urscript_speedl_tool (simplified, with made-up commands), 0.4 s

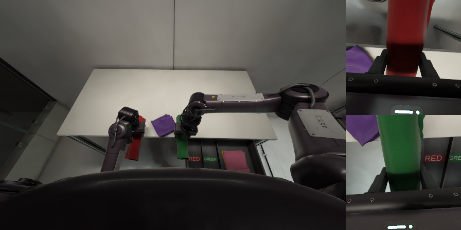R 51 641 253, -14 99 0, 99 14 0, 57. L -209 642 264, -10 99 0, -99 -10 0, 57. Base. Head 0 58. Camera 1641, 0 85 53, 100 0 0

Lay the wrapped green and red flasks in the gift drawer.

right: speedl(in_tool([0.000, 0.000, 0.000, 0.00, 0.00, 0.00]), a=5)
right: rq_move(134)
left: speedl(in_tool([0.000, 0.000, 0.000, 0.00, 0.00, 0.00]), a=5)
left: rq_move(136)
set_base([-0.013, -0.041, -0.002])
set_head([0.00, 0.00])
